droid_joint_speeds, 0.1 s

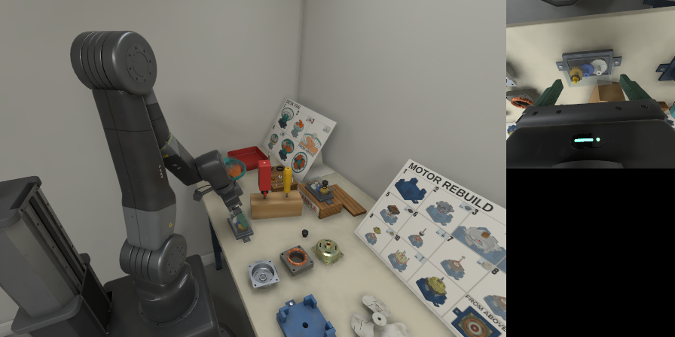R joints -52 14 132 -32 26 78, 324 159 68, 31 1 -95, -3 100 0, 110. Torso joints 426. Base. Camera 146 -472 649, 30 80 -52, 93 -37 -2

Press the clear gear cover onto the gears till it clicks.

[-0.04, -0.13, -0.12, 0.21, 0.23, -0.21, 0.00, 0.000, 0.000, 0.000, 0.00]
